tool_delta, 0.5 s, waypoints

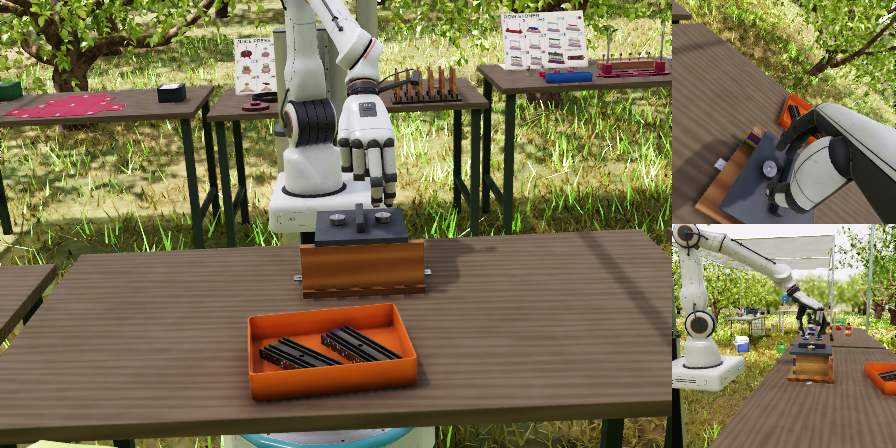R 66 486 1513, 0 100 0, 4 0 -100, 53, tips 21 29 177, 34 104 178, 9 104 177, -14 58 91, -31 56 82. Base. Camera 667, -2 34 94, 100 5 0

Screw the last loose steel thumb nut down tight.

R501467433500499500506t500497500i500503500m500503500r500499503l501499503 B500500500
